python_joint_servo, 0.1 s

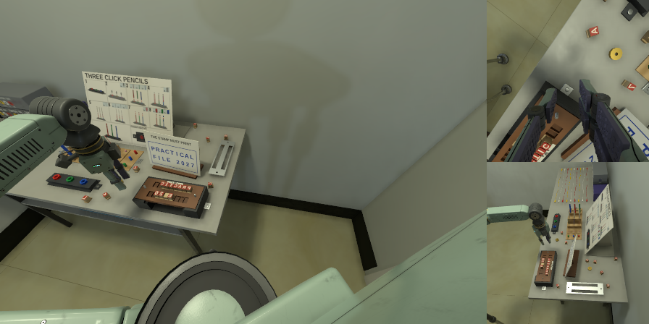R joints -76 106 87 104 76 89 -121, 682 197 892, 2 3 -100, 100 4 2, 30. Torso joints 617. Base. Camera 228 -32 1344, 61 -27 -75, -41 -91 0
arm.servo_j([-1.330, 1.842, 1.520, 1.814, 1.334, 1.549, -2.104])
arm.gripper.move(0.030)
torso.move(0.617)
base.move(0.000, 0.000, 0.000)

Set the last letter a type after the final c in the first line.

arm.servo_j([-1.301, 1.821, 1.573, 1.629, 1.343, 1.550, -2.114])
